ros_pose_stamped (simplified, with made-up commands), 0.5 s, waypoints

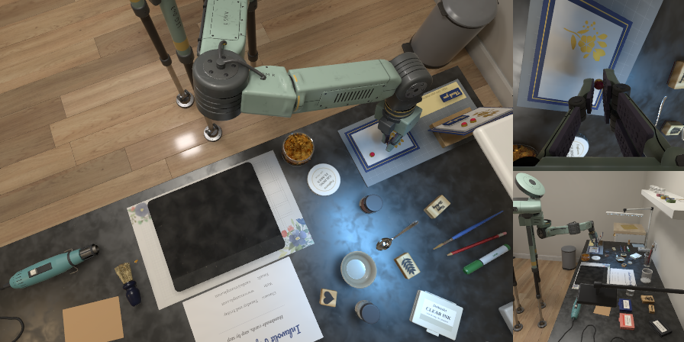R 746 35 76, 29 2 -96, 96 0 29, 11. Base. Camera 710 -404 886, -18 16 -97, 70 72 -1
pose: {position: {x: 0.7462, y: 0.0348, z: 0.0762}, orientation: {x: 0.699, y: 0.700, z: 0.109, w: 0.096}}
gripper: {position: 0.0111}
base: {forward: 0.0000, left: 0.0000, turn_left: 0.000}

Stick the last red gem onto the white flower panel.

pose: {position: {x: 0.7492, y: 0.0264, z: 0.0582}, orientation: {x: 0.706, y: 0.707, z: 0.037, w: 0.032}}
gripper: {position: 0.0073}
base: {forward: 0.0004, left: 0.0005, turn_left: 0.000}
